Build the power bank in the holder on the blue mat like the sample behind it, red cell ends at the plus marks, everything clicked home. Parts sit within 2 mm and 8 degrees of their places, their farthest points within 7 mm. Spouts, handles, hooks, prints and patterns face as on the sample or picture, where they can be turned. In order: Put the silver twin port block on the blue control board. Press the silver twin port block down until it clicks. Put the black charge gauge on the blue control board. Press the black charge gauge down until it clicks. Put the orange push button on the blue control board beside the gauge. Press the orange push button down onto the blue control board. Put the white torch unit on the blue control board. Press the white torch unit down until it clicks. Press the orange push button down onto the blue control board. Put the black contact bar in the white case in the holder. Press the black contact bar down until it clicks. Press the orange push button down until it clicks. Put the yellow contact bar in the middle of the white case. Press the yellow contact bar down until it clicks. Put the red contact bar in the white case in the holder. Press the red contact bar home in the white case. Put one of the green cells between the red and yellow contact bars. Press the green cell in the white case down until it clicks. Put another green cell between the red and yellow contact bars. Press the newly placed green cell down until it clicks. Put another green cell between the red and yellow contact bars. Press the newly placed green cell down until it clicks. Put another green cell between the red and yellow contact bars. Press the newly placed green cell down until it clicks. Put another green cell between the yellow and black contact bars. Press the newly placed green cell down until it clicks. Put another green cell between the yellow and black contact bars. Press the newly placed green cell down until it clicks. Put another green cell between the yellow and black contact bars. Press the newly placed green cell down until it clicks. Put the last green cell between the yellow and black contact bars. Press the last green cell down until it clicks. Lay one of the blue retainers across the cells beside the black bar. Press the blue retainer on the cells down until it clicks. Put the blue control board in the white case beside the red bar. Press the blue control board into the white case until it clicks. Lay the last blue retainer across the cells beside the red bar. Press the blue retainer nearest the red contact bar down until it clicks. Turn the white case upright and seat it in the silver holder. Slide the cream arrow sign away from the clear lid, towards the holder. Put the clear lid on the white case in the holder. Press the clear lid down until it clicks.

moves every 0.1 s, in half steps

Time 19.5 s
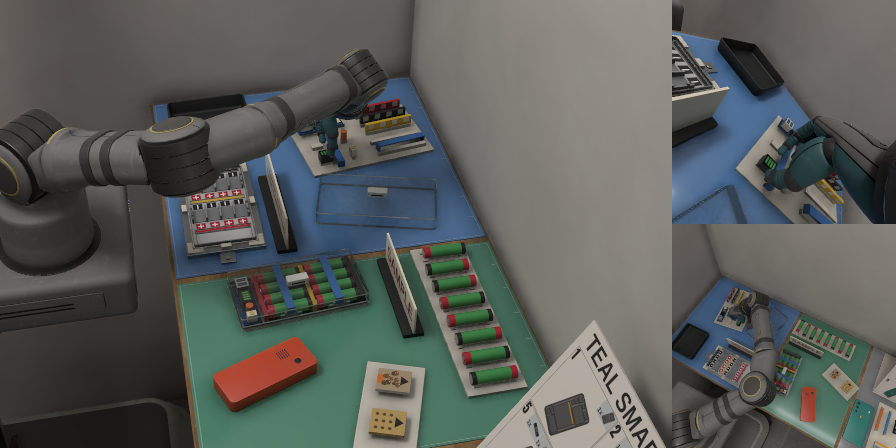C542 R494753581500600500466500594014t512521605i513557605m505537562e447701505

R500520500t500503500i499498500e499494504
R502516499t500505500i500495500
R502512499t500505500
Rt500505500i500495500
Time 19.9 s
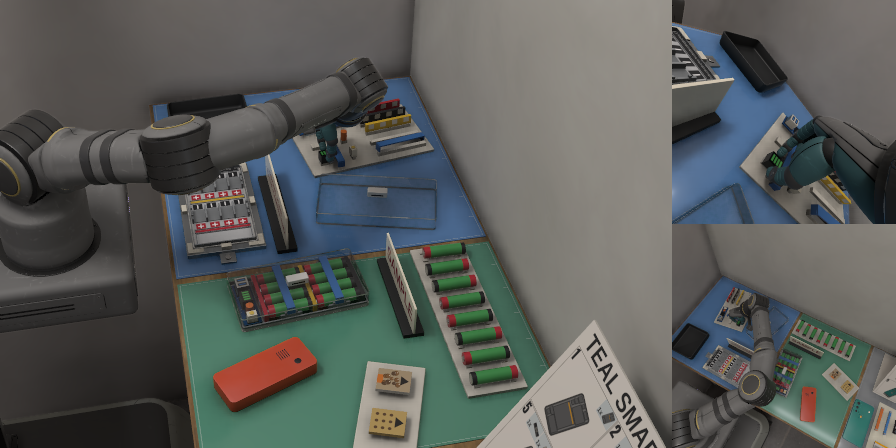C542 R494756581500600500466500594008t512525605i513554605m505537562e447701506

R499502498t500505500i500495500
Rt500505500i500495500
Rt501503499i501496499m500500499
Rt501507497i501493497m500500497
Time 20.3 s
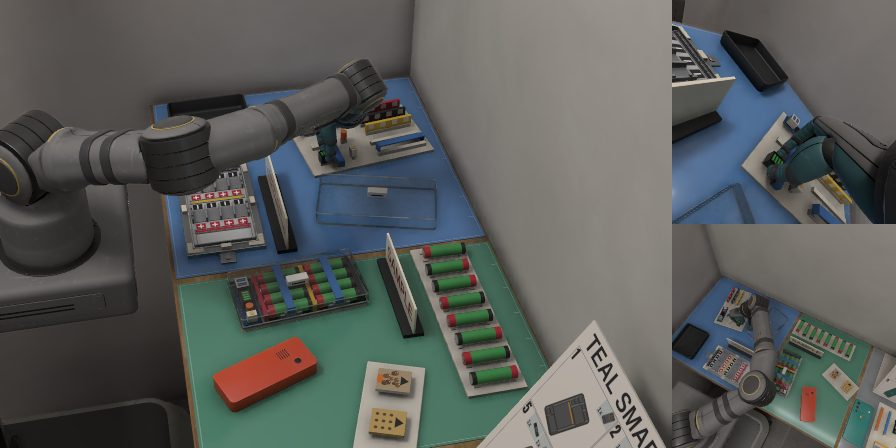C542 R494757581500600500466500594005t512527605i513551606m505537562e447701506

hold
Rt500509498i501492498m500500497
R500496500m500500497
R500476500
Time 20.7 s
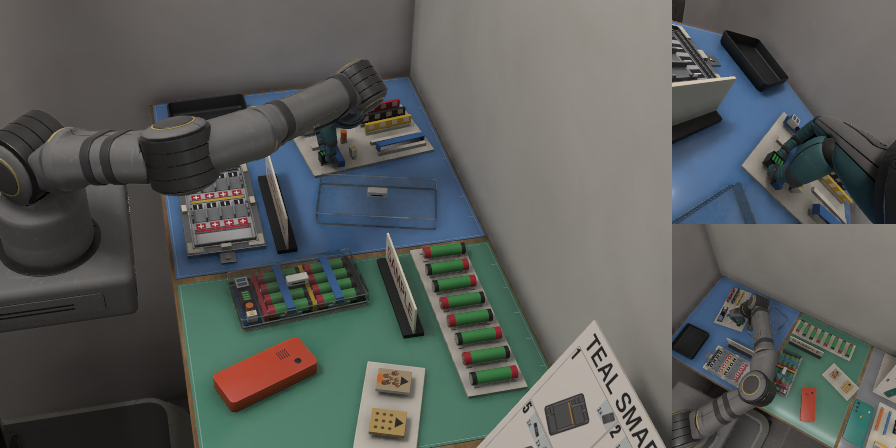C542 R494757581500600500466500594004t512527605i513551606m505537559e447701506

R499456504
R497450532500498500500t501508498m500500497
R492458565500496500500
R488476593501494502500
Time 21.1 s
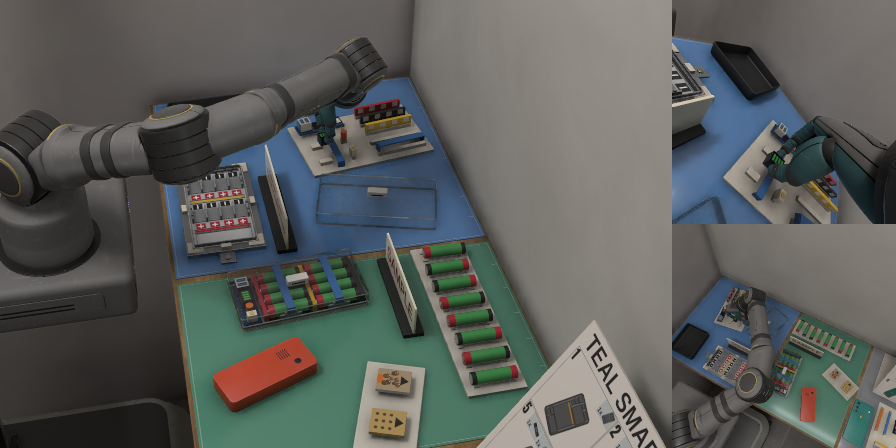C542 R493749586500600500465500594004t512527605i513551606m505537555e448698510

R487490602501492502500
R489504589
R492514565500496500500
R496516535
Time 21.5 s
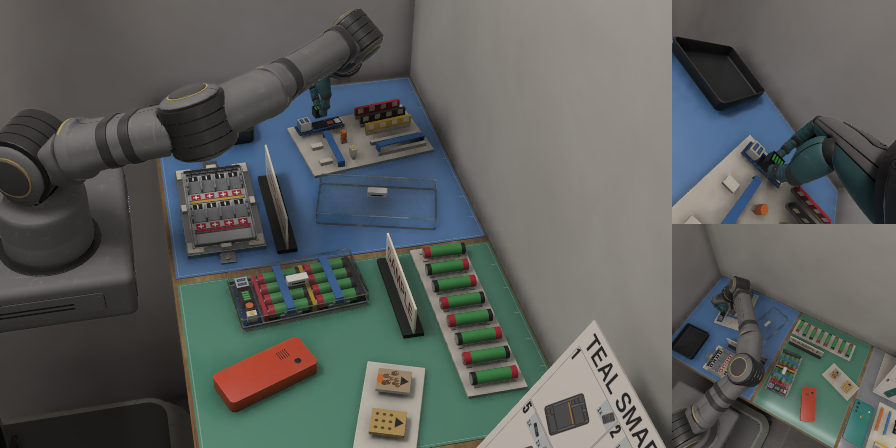C542 R491749603499600500461500592004t512527605i513551606m505537555e452699522

R500514513
R501508502
R499504498
R499502498
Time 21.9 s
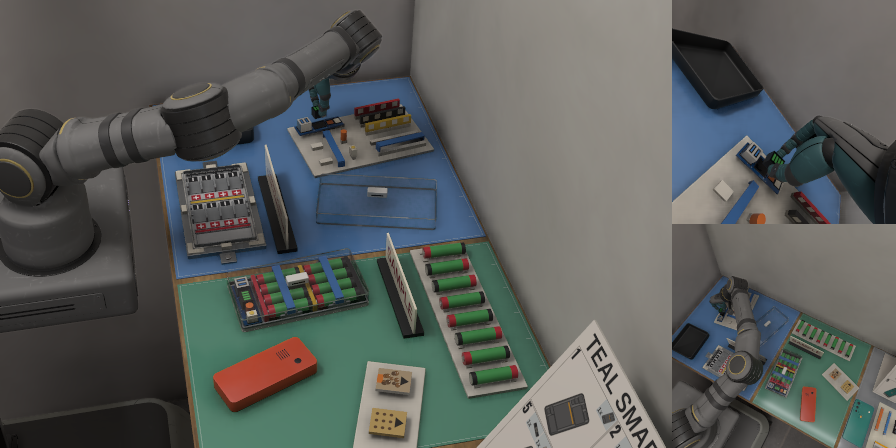C542 R491751605499600500461500592004t512527605i513551606m505537555e453700523

hold
hold
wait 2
R500508500502502499500
R502518499504502501500
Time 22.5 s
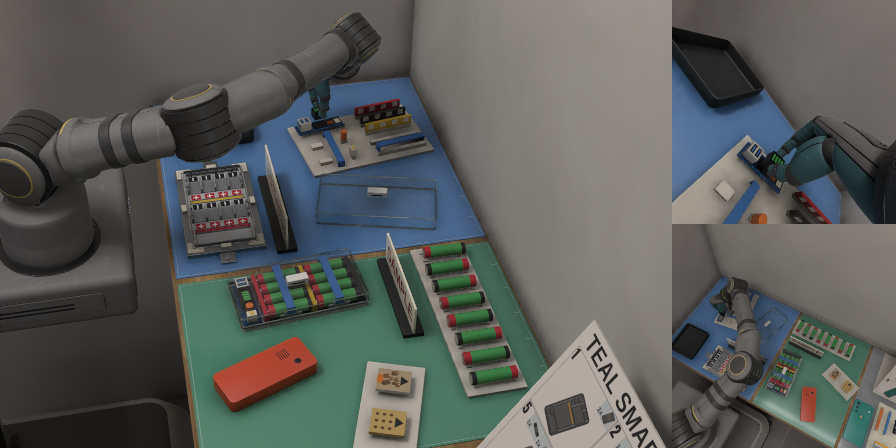C542 R491752605500600500462499592004t512527605i513551606m505537555e452701523

R502522499504502501500
R501518498
R500510500
R500506500
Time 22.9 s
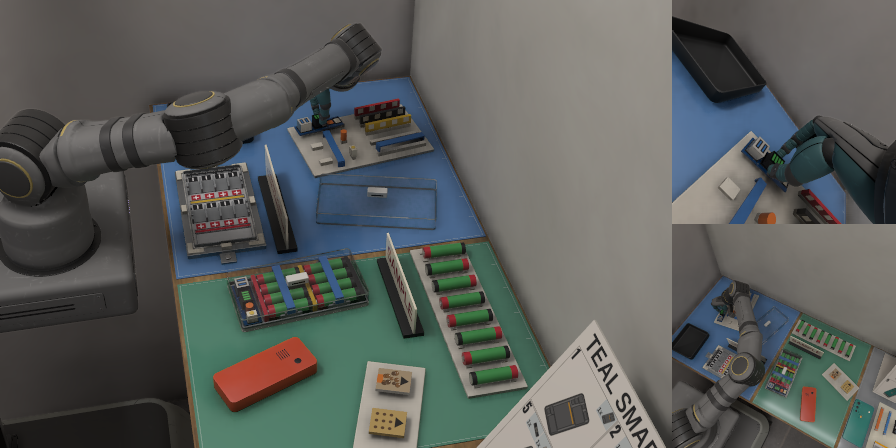C542 R491755605499600502462498593004t512527605i513551606m505537555e453703522

R500506500
R499506498t501506498i501493498
Rt500502499i500498499
Rt500499500i500501500
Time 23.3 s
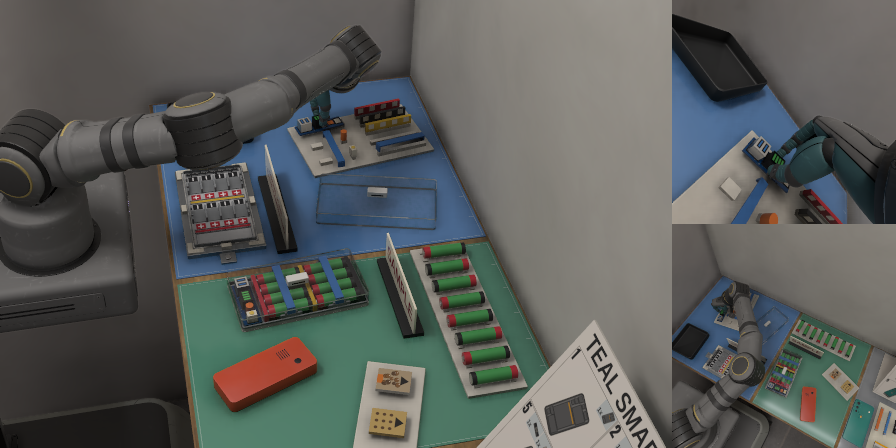C542 R491756605499600502462498593005t512527605i513551606m505537555e453703521

Rt500499500i500501500
Rt500498500i500502500
Rt500497500i499502500
Rt500495500i499506500m500500501
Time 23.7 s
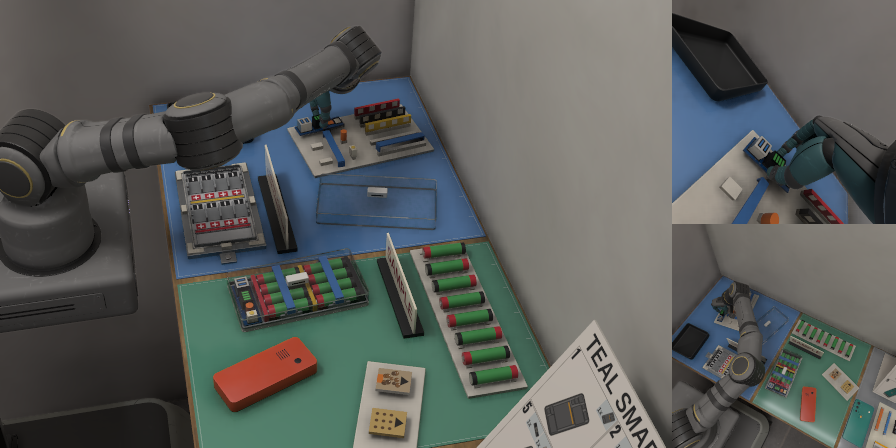C542 R491756604499600502462498593009t512524605i513554606m505537555e453703521

Ri500505500m500500502
Rt501497500
Rt501499500m500498504
Rm500499504
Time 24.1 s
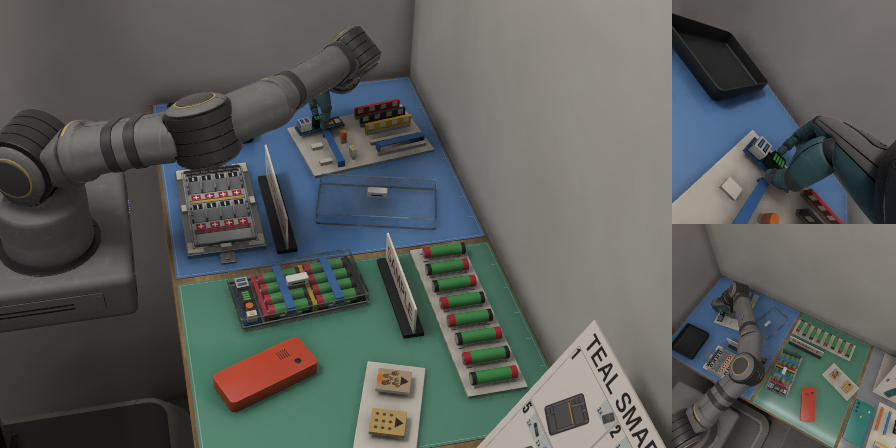C542 R491756604499600502462498593014t513521605i513558606m505536558e453703521

Ri500499500m500499503
Rm500500502
R500498500m500500502
R500496500
Rm500501501
R501496498
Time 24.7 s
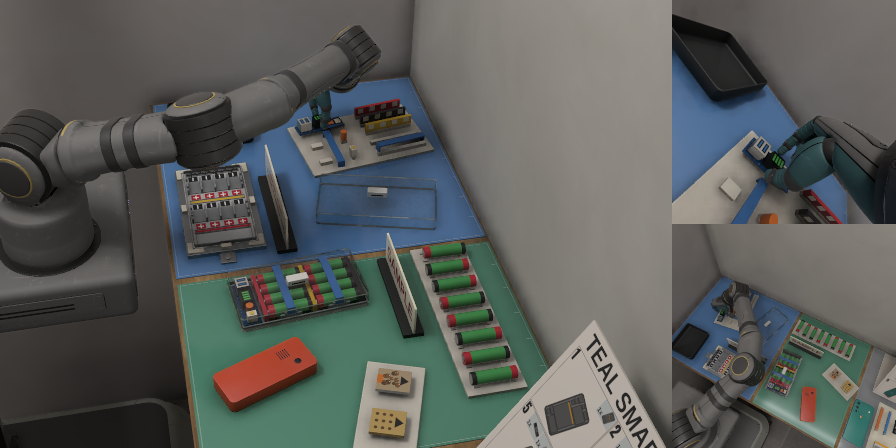C542 R491756605499600502462498593014t513521605i513558606m505536562e453703522

R501488498
R499478502
R493476519498500499500
R489482533
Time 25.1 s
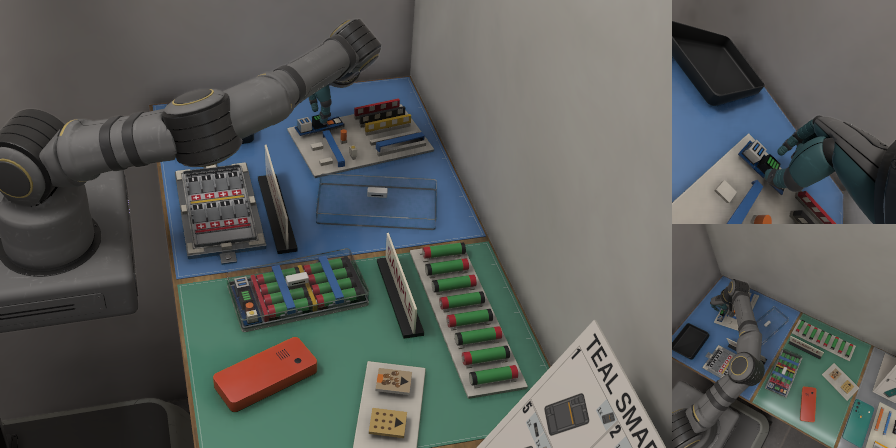C542 R490753605499600502462498593014t513521605i513558606m505536562e453702522

R492492528498500499500
R496498514
R499500502
hold
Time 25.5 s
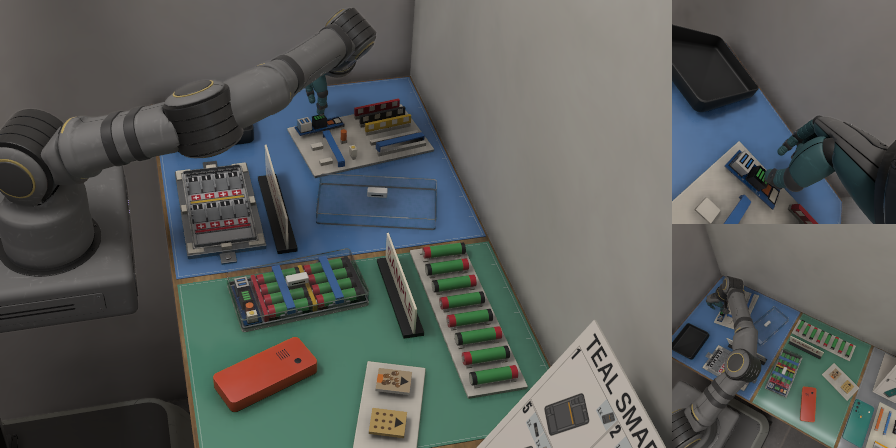C542 R489752609500600500462500593014t513521605i513558606m505536562e453701525

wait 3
R500504500
R500510500
R500518500
R500520500
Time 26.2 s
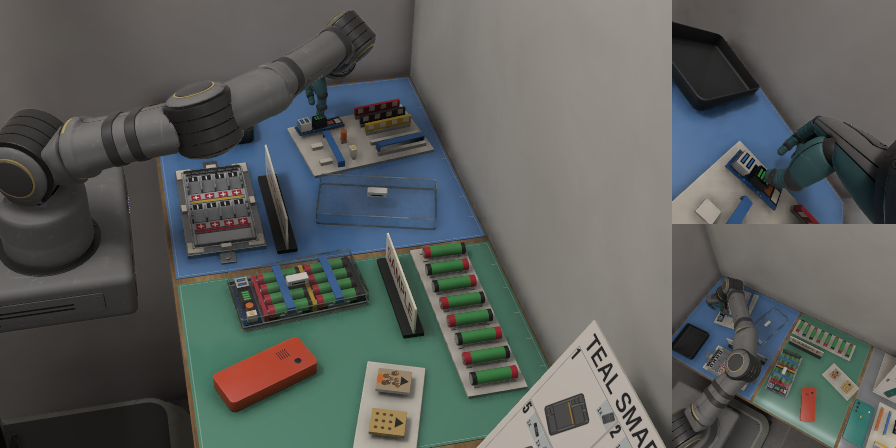C542 R489753609500600501462499593014t513521605i513558606m505536562e453701525

R500524500
R500528500
Rt500501500
R502528499
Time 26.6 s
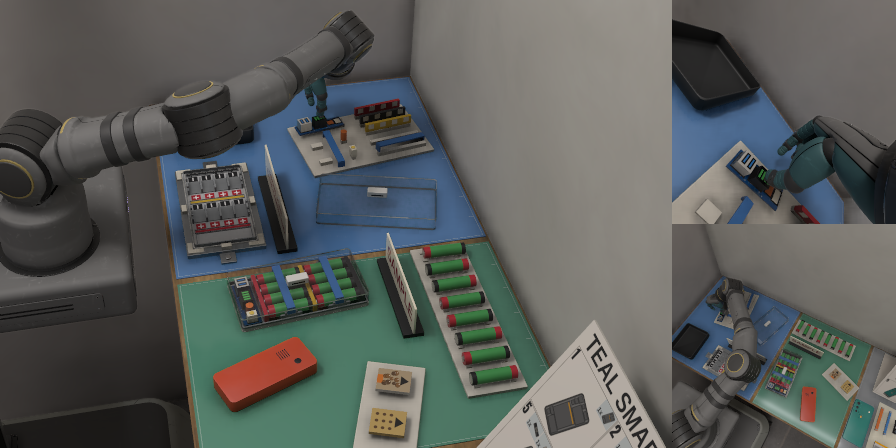C542 R489754609501600500462500593014t512520604i513558606m505536562e453701526

R502528499501500502500
Rt501501501
hold
R502524499t502502501
R503498497
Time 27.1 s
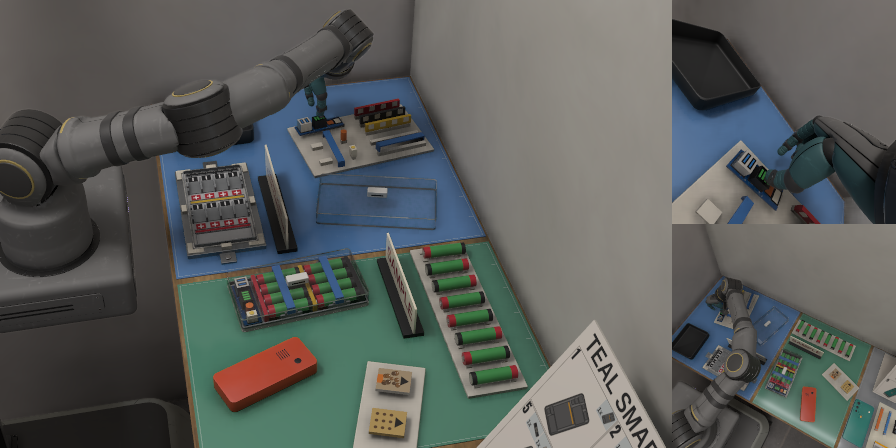C542 R489754609501600499462501593014t512521604i513558606m505536562e453701526

R508474491t501502501i500498500
R531462464t501502500i500495499
R553462434502498501500i500498500
R561486423
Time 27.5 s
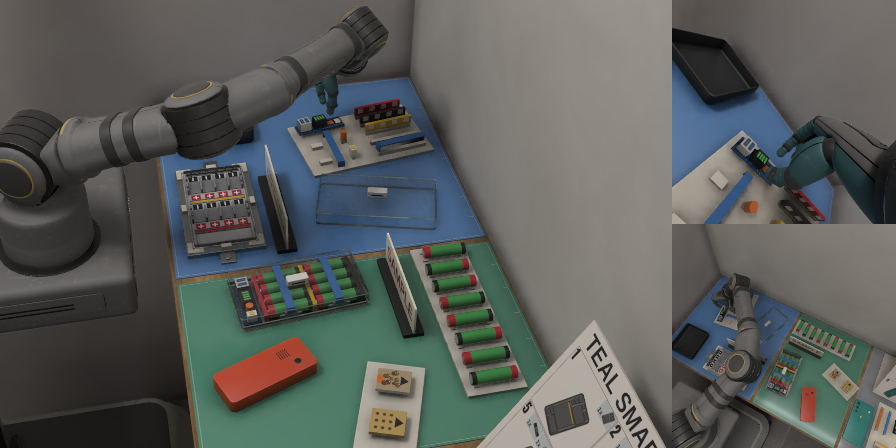C542 R495748602500600500462500592010t513523605i513555606m505536562e453701524

R551508435500496500500i500501500
R532516461
R514512483
R503508497500500500500
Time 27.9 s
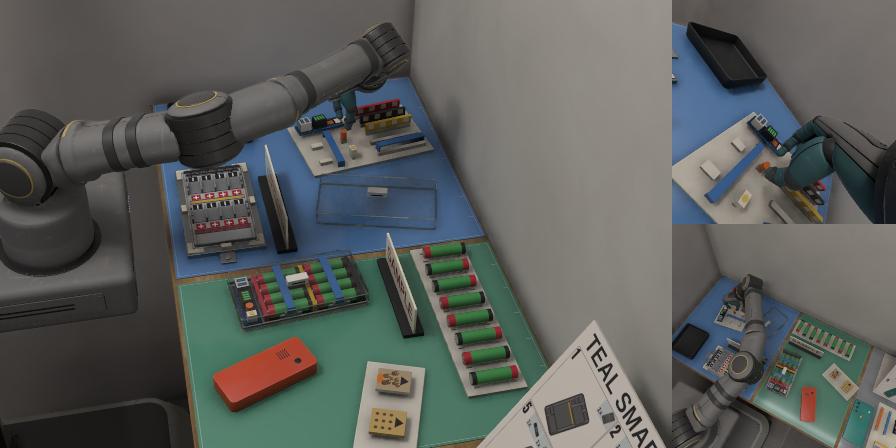C542 R501751595500600500460500592010t513523604i513555605m505537562e453704523

hold
R500502500
hold
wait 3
R499508498
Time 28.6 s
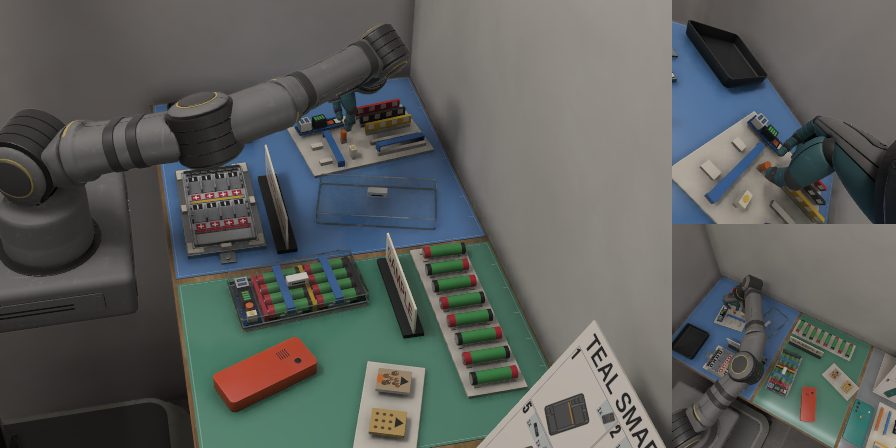C542 R501751596500600500460500592010t513523604i513555605m505537562e454704523

R501518498
R501524498
R501522498t500502500i500497500
R499516498t499505500i500495500
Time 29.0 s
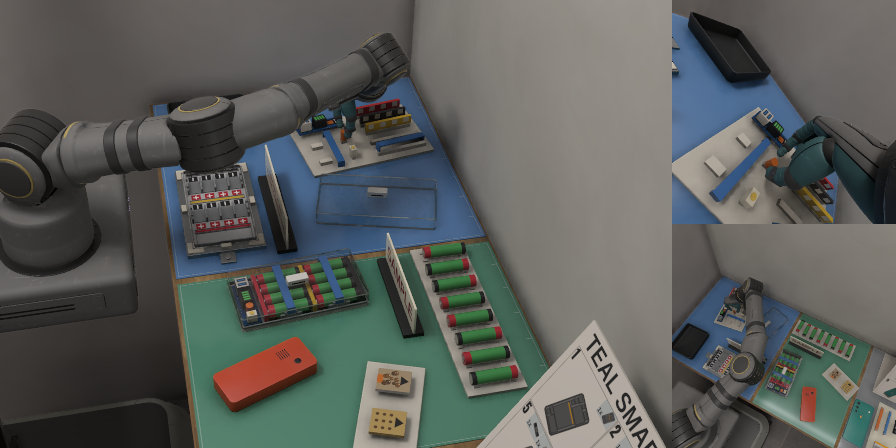C542 R501755595500600500460500592009t513524604i513554606m505537562e454705523

R499512498i500495500
Rt500504500i501494500
Rt500504500i501494500
Rt500504500i500494500
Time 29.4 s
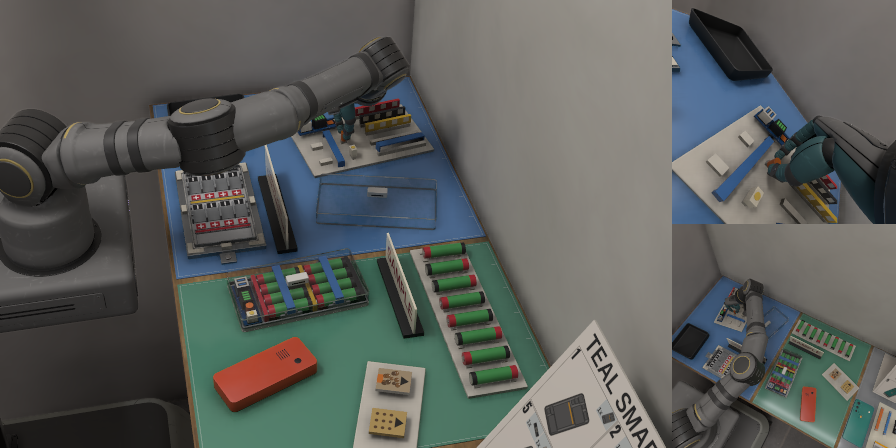C542 R501756595500600500460500592002t512528605i514549606m505537562e454706522

Rt500503499i500496498
Rt501507498i501493497m500500498
Rm500500497
Rt501509498i501492498
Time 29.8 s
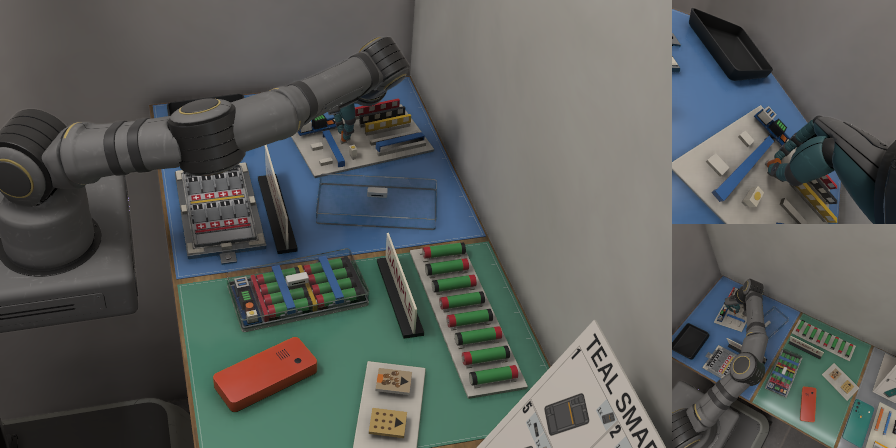C542 R501756595500600500460500592001t512529605i513547606m506537560e454706522

R500496500m500500497
R500476500
R497458505
R485450527i502491497m500500497
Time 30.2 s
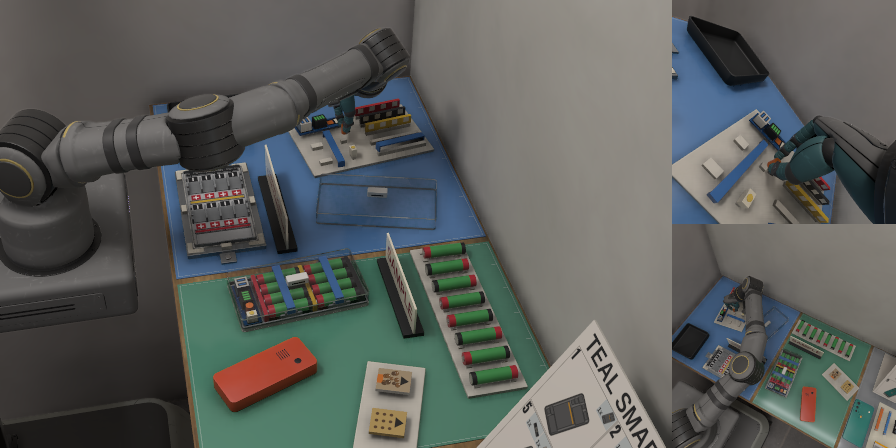C542 R501752596500600500461500592000t512529605i513548606m506537557e454705523

R474460552
R470484559
R475504549
R485514527
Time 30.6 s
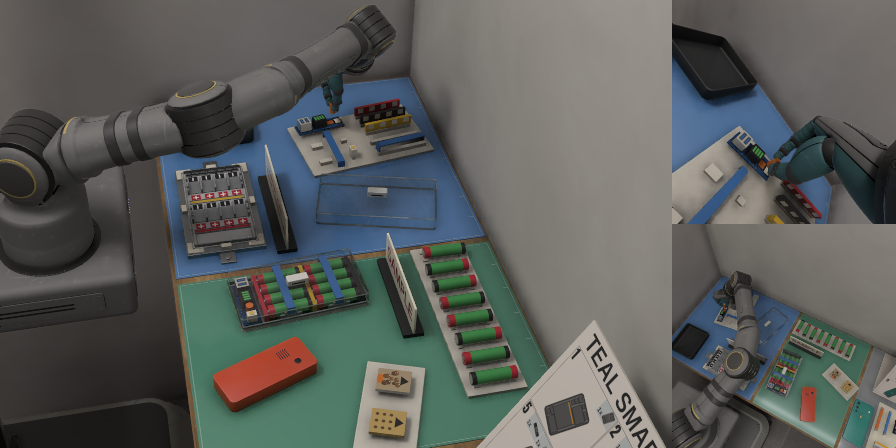C542 R496749605500600500460500592000t512529605i514547606m506537555e454702527

R493512511
R498510501
hold
hold
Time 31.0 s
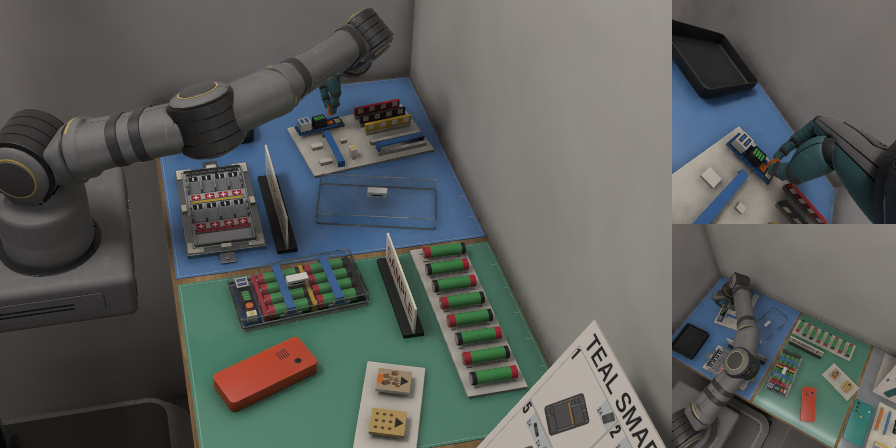C542 R495751606500600500460500592000t512529605i514547606m506537555e454703527

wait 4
R501508502
R499518502502502499500
R499522502
R500516500
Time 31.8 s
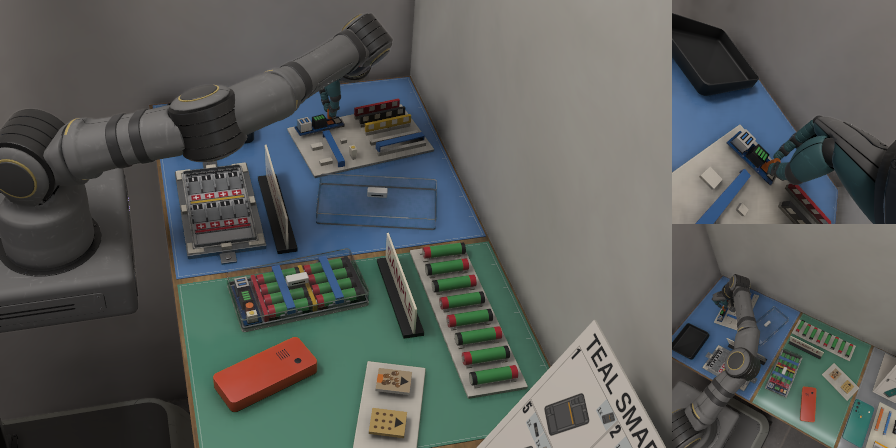C542 R495754607500600501461499592000t512529605i514547606m506537555e454704527

R500510500
R500508500t502508497i500492497m500501499
R500506500
R499506498t502506498i501494498
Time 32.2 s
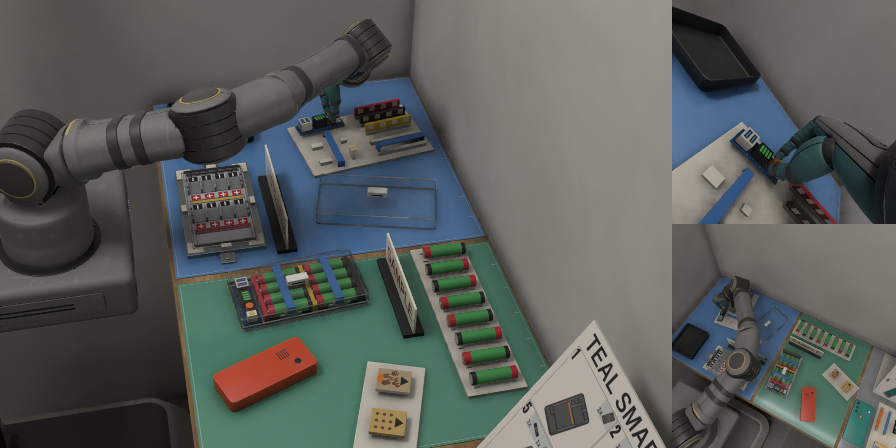C542 R495755607500600501461499592001t513529605i513547606m506538554e454705527

Rt500502500i501498500m500499500
Rt499500500i501501500m500499501
Rt499499500i500501500
Rt500498500i500502500
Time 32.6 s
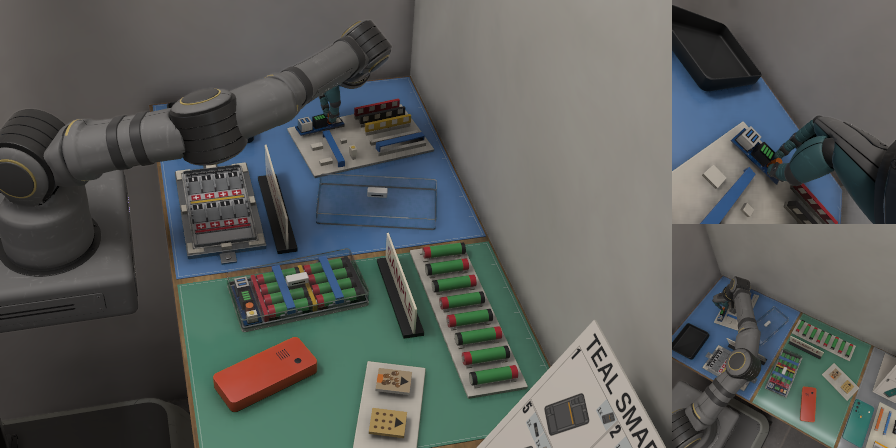C542 R495756607500600501461499592002t513528605i514549606m506537555e454705527

Rt500497500i500502500
Rt500495500i499506500m500500501
Rt500493500i499509499m500500502
Rt500496500i499507499
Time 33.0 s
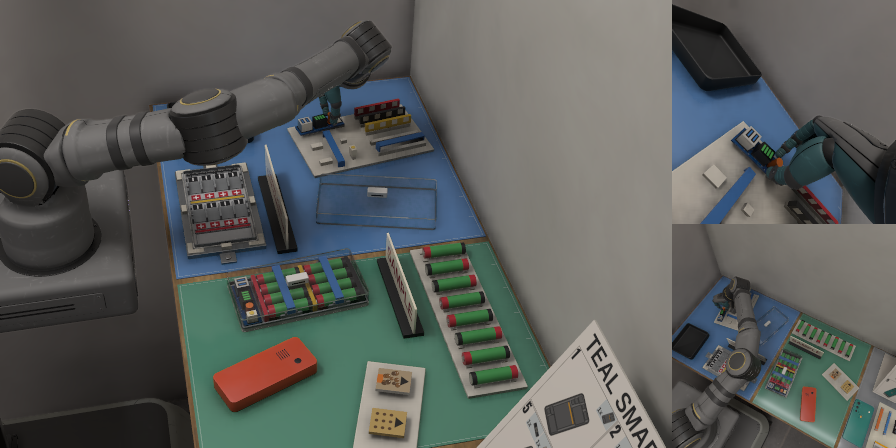C542 R495756607500600501461499592010t512523605i513554606m506537556e454705527

Rm500500502
Rm500500502
Rm500500505
hold
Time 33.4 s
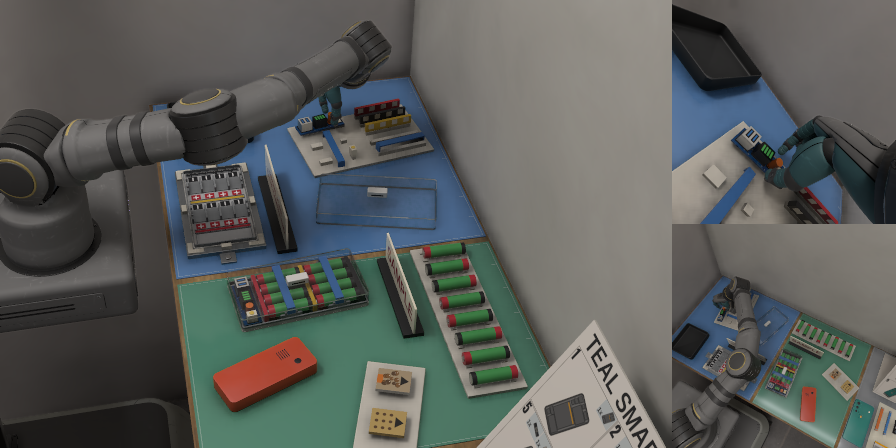C542 R495756607500600501461499592014t512521605i513558605m506536559e454705527

R500498500
R500496500
hold
R500494500
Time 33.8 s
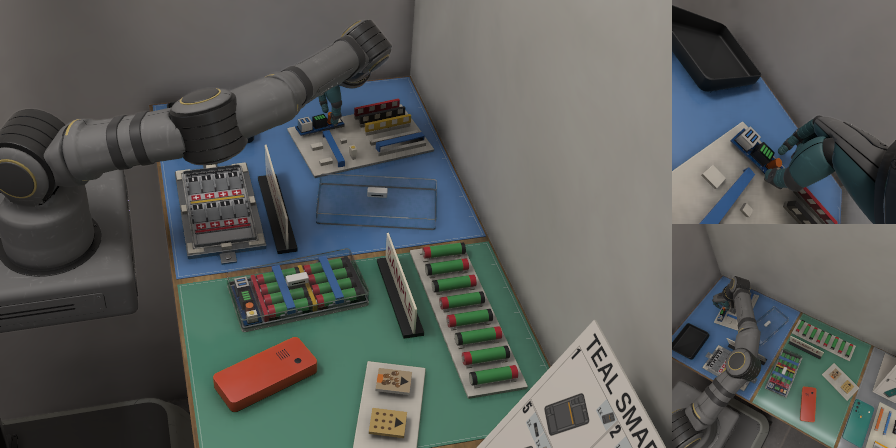C542 R495756607500600501461499592014t512521605i513558605m506537562e454705527

R499486498
R499478502
R496478516
R492484529498500501500
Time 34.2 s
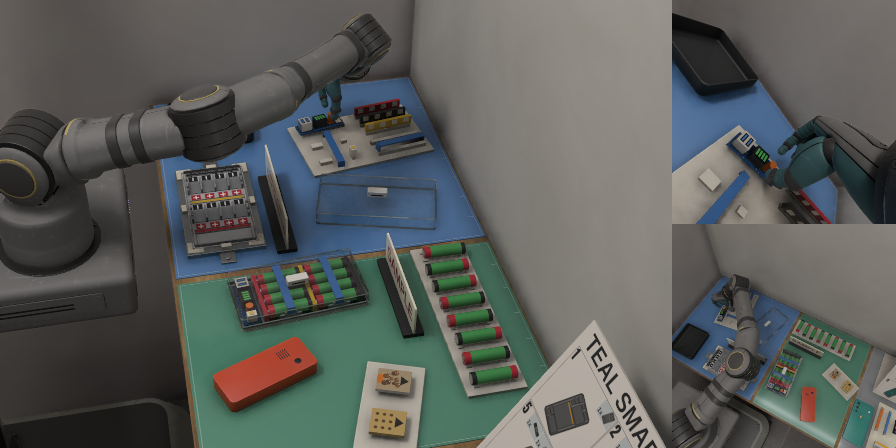C542 R495753608500600501461499592014t512521605i513558605m506537562e454704528

R491492526
hold
hold
hold
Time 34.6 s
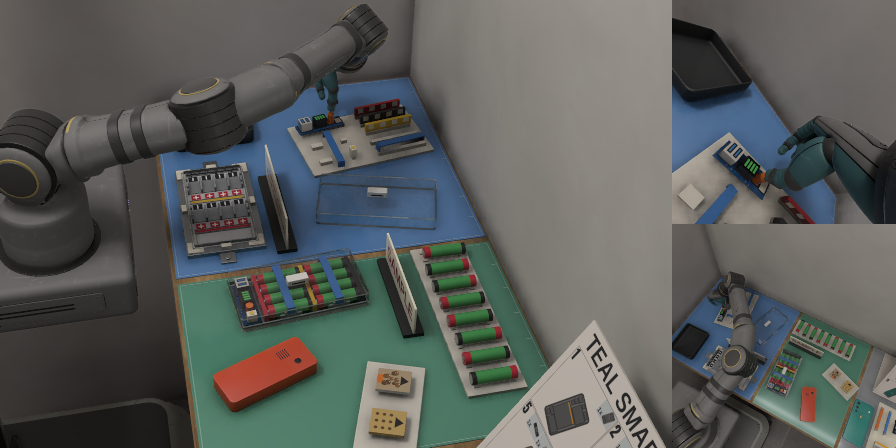C542 R494752611500600500461500592014t512521605i513558605m506537562e454703530

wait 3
R502502501
hold
R502506501
R500508500
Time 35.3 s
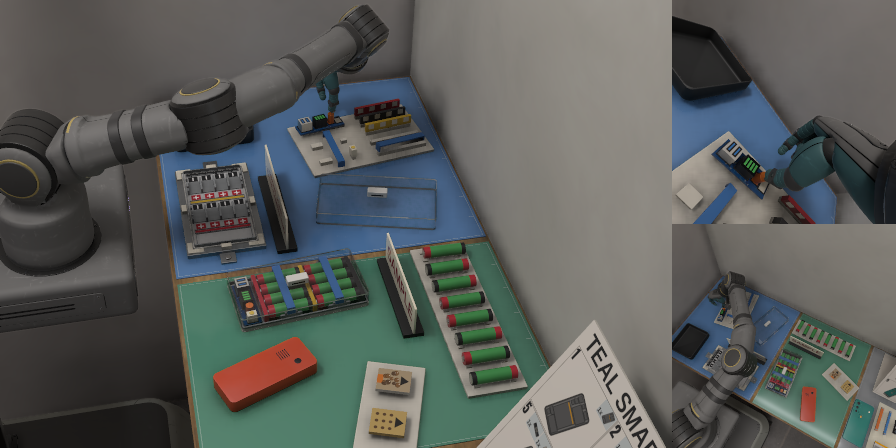C542 R494752611500600500461500592014t512521605i513558605m506537562e454704531

R500514500
R500518500
R500524500
R502528499
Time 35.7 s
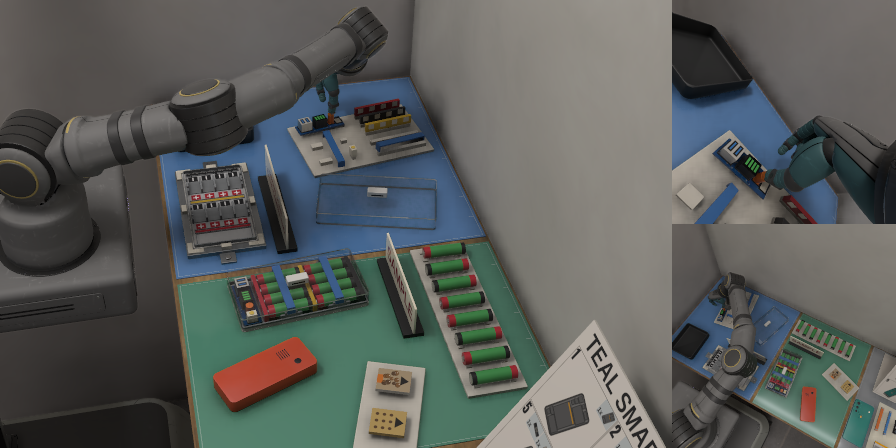C542 R494753611500600500461500592015t512520605i513558605m506537562e454704531

R502528499t501501500
hold
Rt501502500
hold
hold
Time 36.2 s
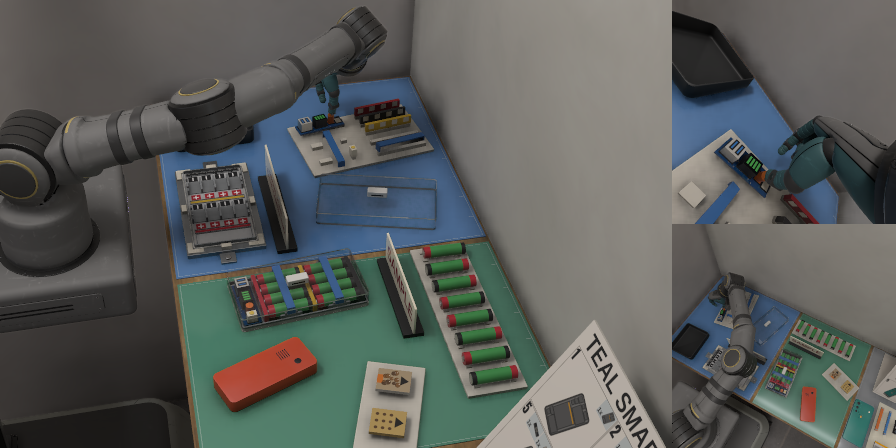C542 R494754611501600499462501592014t512520604i513558605m506537562e454704531

R502500501
R505476494i500499500
R516464462504502501500t501504499i500496499e494480473
R528464421504504501500t501510497i501488497m500500498
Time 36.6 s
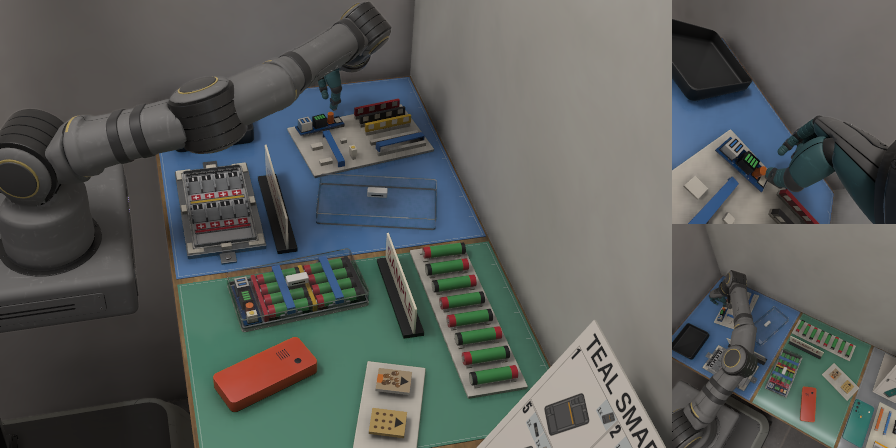C542 R495750610500600499461501592012t513522604i513557605m506537562e454703530

R540478390502506499500t501515496i502484495m500500497
R543492385t500498501i500502501m500500501
R537506401500504500500t499492503i499510503
R526518427
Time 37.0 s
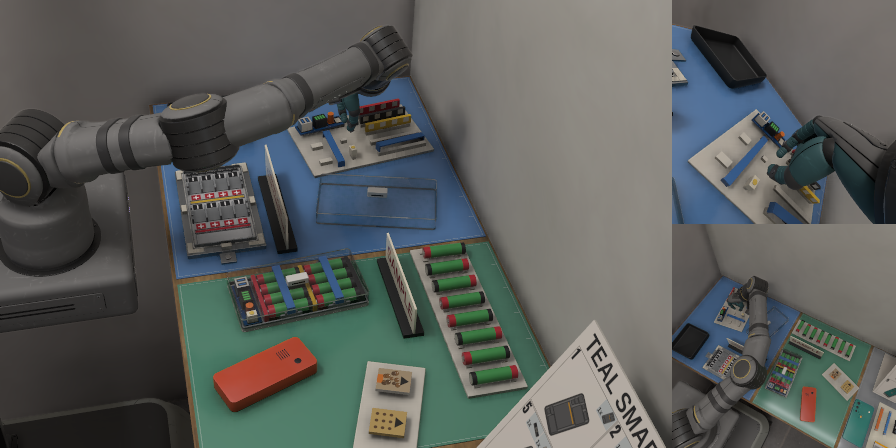C542 R502748590501600501464500593005t513527604i513552604m506537562e452702519

R515520460
R506516484t500498500
R503510495
hold
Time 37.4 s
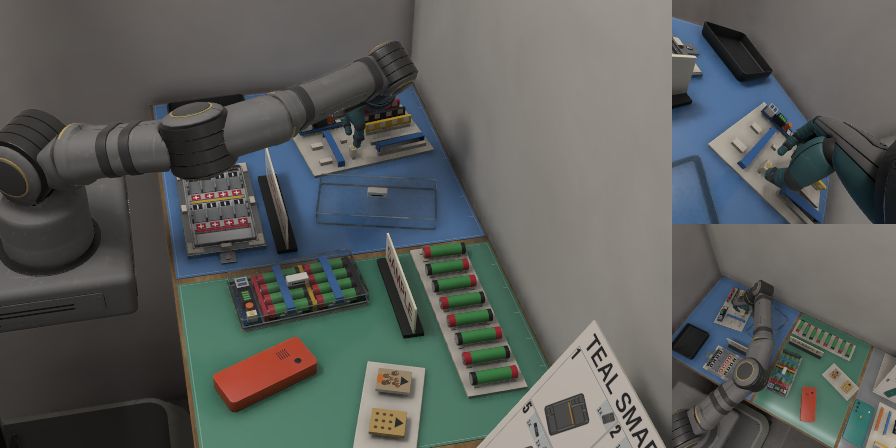C542 R504751585501600501465500594012t513522605i513557605m506537562e452703516

hold
hold
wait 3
R500510500500502500500
R500520500
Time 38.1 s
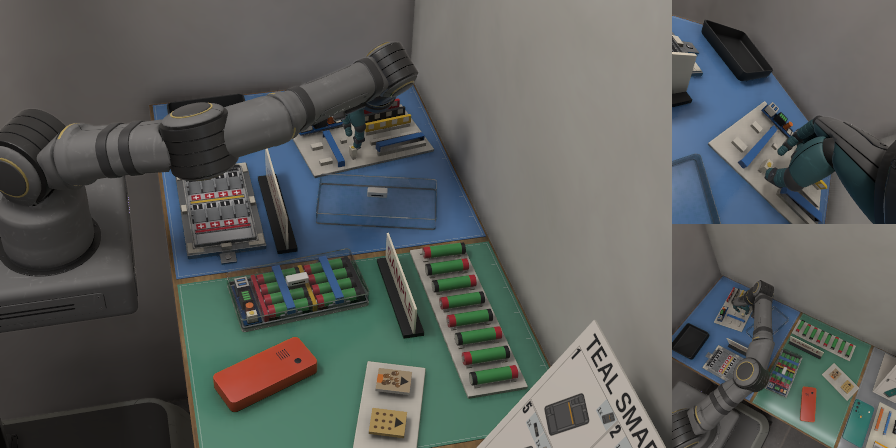C542 R504753585500600500465500594012t513522604i513557605m506537562e452703516

R500524500
R502522499t500503500i500497500
R502516499t500505500i500495500
R500512500t500505500i500495500
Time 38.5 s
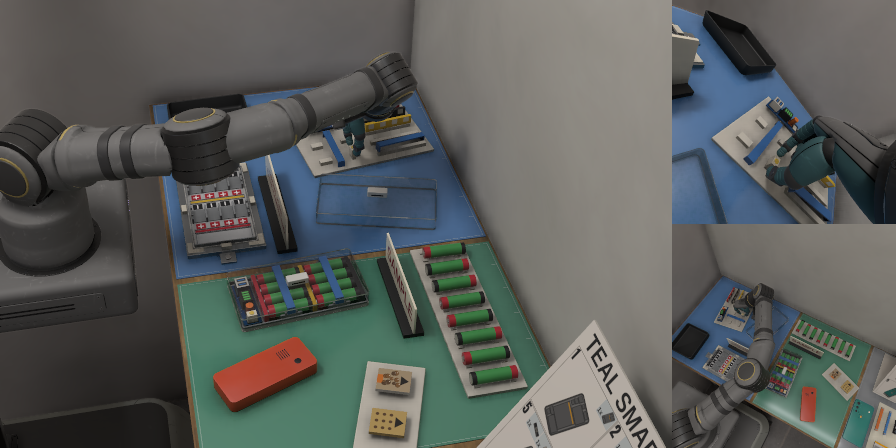C542 R505756585501600500466500594007t513525604i513554606m506537562e453705516

Rt500505500i500495500
Rt500504500i500495500
hold
Rt500503499i501495499m500500499
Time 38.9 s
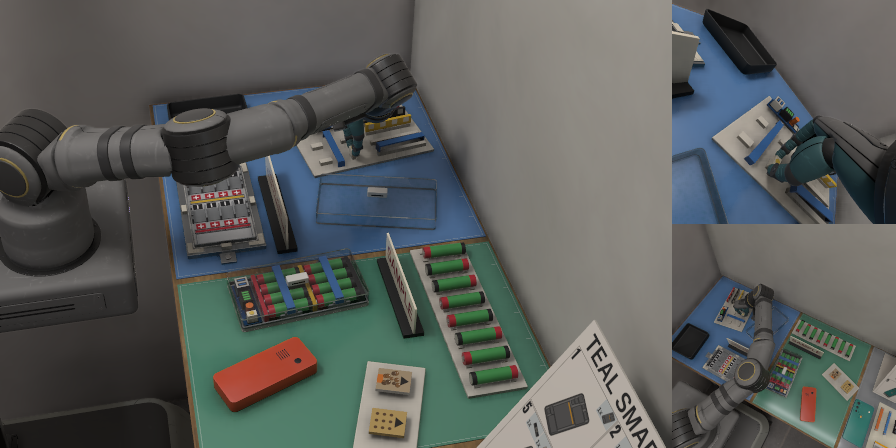C542 R504757585501600500466500594004t513527605i513551606m506537562e453705516

Rt500507497i501493497m500500497
hold
Rt501509498i501492498m500500497
R500496500m500500497
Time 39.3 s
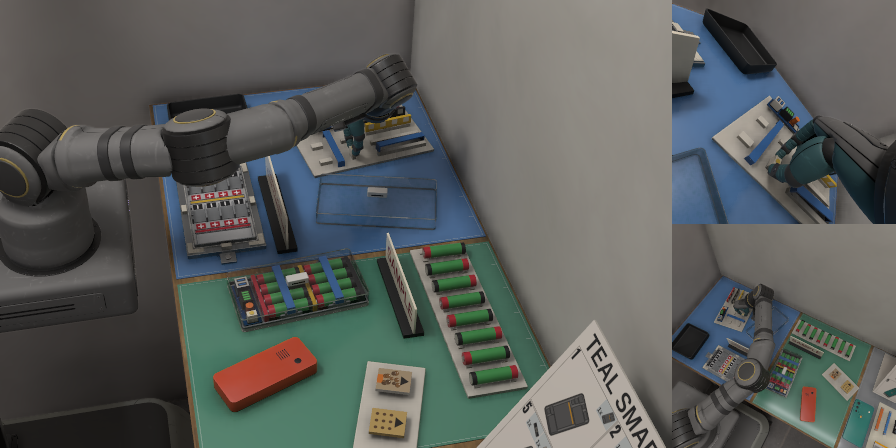C542 R504757585501600500466500594003t512528604i513550606m506537559e453705516

R500476500
R499456504m500500497
R490450530500498500500
R483458563500496500500
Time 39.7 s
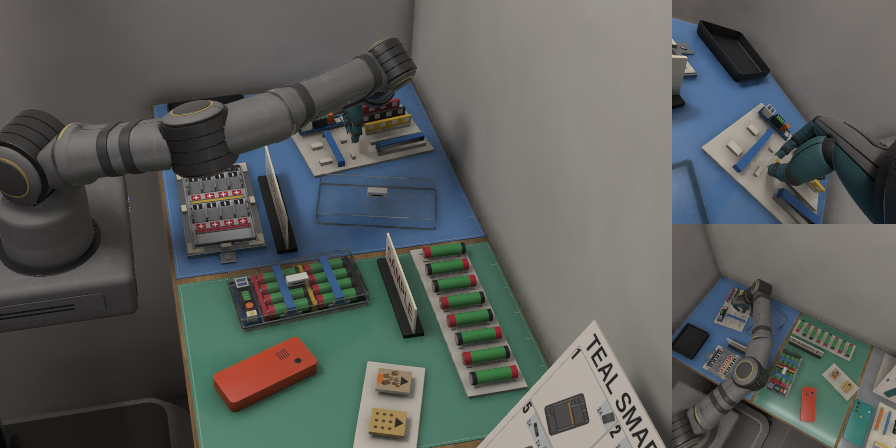C542 R504750588501600500465500594002t512528605i513550606m506537556e452703517

R475476591500494500500m500501498
R473490600500494500500
R475506585
R483516561500498500500
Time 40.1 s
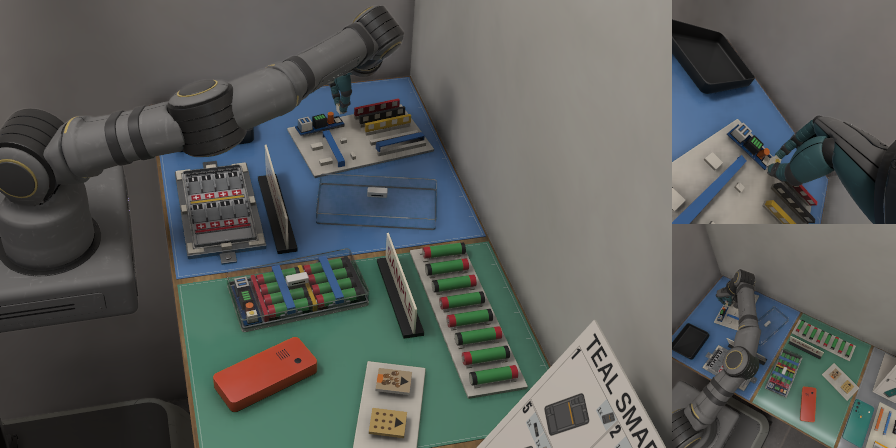C542 R499749605500600500462500593003t512528605i513550606m506538554e454703528

R491518532500498500500
R498514513
R501508502
hold
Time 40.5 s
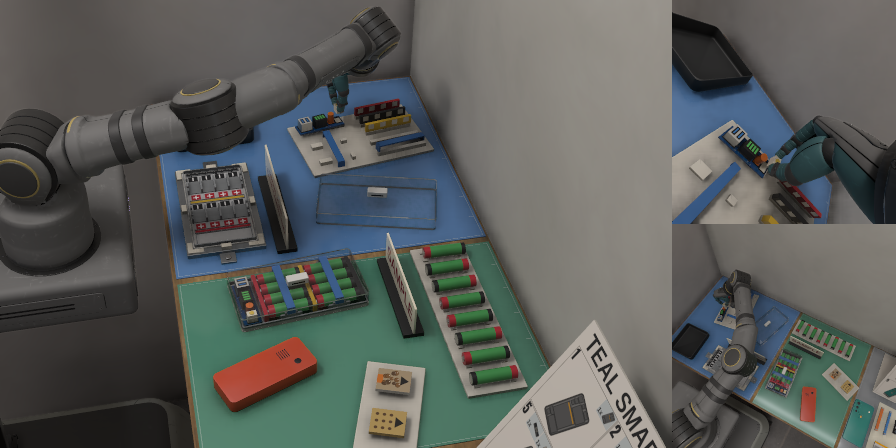C542 R498751608500600500462500592003t512528605i513550606m506538554e454704531

R499502498
hold
hold
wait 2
R500506500501502504500
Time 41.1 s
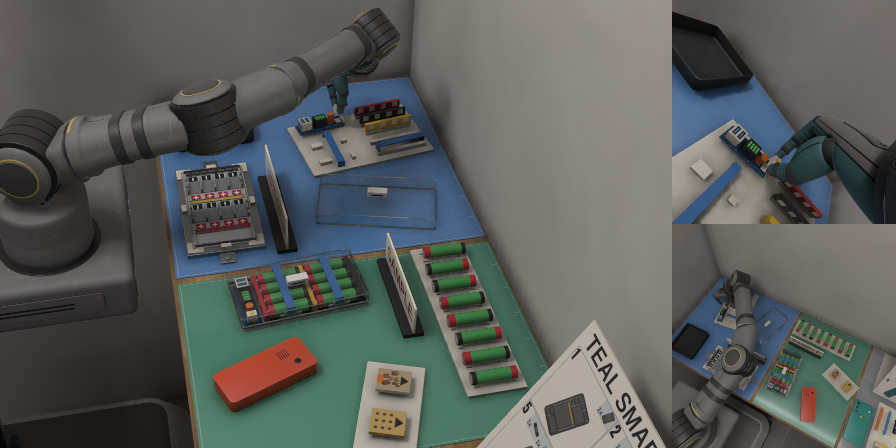C542 R498752608500600500461500592003t512528605i513550606m506538554e454704531

R502514499502502506500
R502520499
R500516500
R500512500
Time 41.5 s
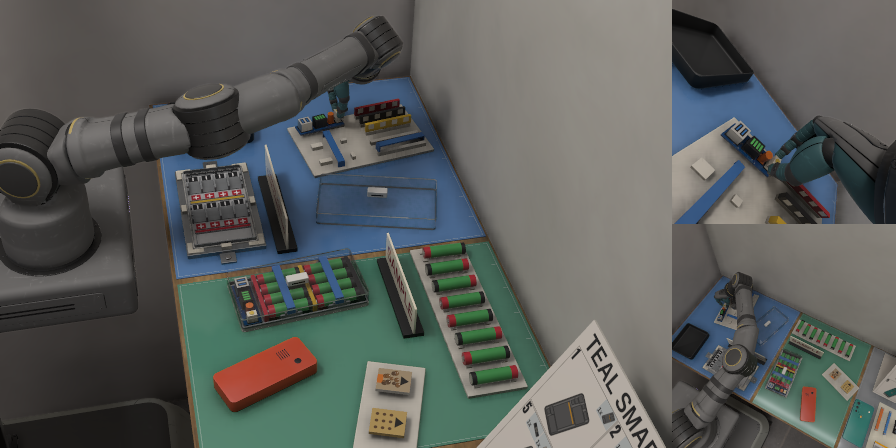C542 R499755608498600501462499593003t512528605i513550606m506538554e455706531

R499508498
R499506498
R499504498t501506499i501493498
Rt500502499i500498499
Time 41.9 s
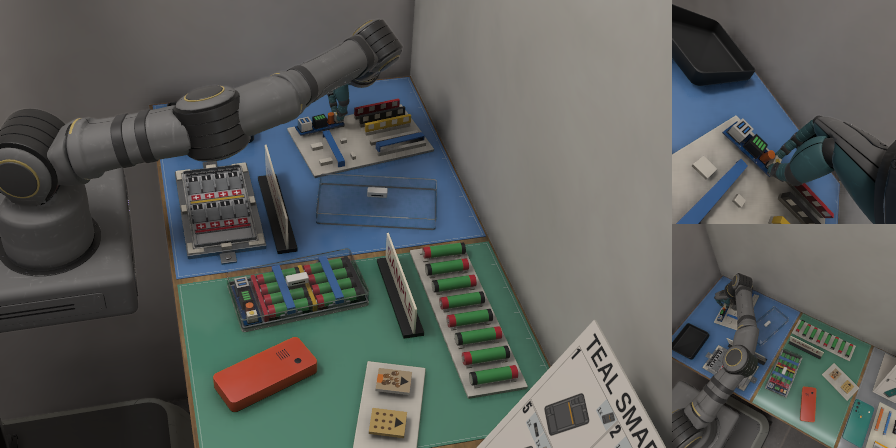C542 R498756608498600501462499593003t512528605i513550606m506538554e455707531

Rt500499500i500501500
R500502500t500499500i500502500
Rt500498500i500502500
Rt500498500i499502500
